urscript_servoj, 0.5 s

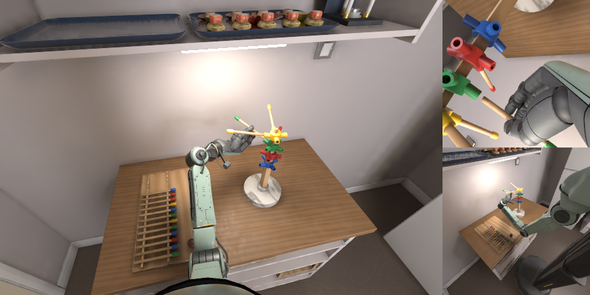R joints 3 24 93 -66 -65 -117, 715 -258 317, 38 -79 48, 34 -36 -87, 5, tips 20 40 149, 31 66 150, 9 64 150, -13 52 67. Torso joints 696. Base. Head -11 43. Camera 111 -16 821, 72 -14 -68, -19 -98 0
servoj([0.0439, 0.4241, 1.6197, -1.1463, -1.1339, -2.0439])
rq_move(244)
set_thumb([0.020, 0.040, 0.149])
set_index([0.031, 0.066, 0.150])
set_middle([0.009, 0.064, 0.150])
set_ring([-0.013, 0.052, 0.067])
set_torso([0.696])
set_base([0.000, 0.000, 0.0000])
set_head([-0.1914, 0.7520])

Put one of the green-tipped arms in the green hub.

servoj([0.0342, 0.4281, 1.6126, -1.1769, -1.1719, -2.0234])
rq_move(255)
set_thumb([0.021, 0.052, 0.145])
set_index([0.030, 0.062, 0.149])
set_middle([0.008, 0.057, 0.146])
